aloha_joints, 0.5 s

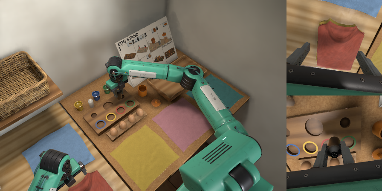R joints 92 26 -85 69 -91 96 -137, 726 -167 126, 0 0 -100, 0 -100 0, 29. L joints 94 60 -79 121 99 -102 62, 477 281 169, -1 0 -100, 0 -100 0, 110. Torso joints 523. Base. Camera 90 266 1070, 44 -43 -79, -69 -72 1
[1.642, 1.053, -1.377, 2.108, 1.736, -1.777, 1.075, 1.00, 1.606, 0.447, -1.483, 1.199, -1.581, 1.675, -2.387, 0.26, 0.523, 0.000, 0.000, 0.000]

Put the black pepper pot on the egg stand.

[1.643, 1.054, -1.377, 2.108, 1.736, -1.777, 1.075, 1.00, 1.582, 0.447, -1.496, 1.073, -1.607, 1.640, -2.514, 0.20, 0.523, 0.000, 0.000, 0.000]
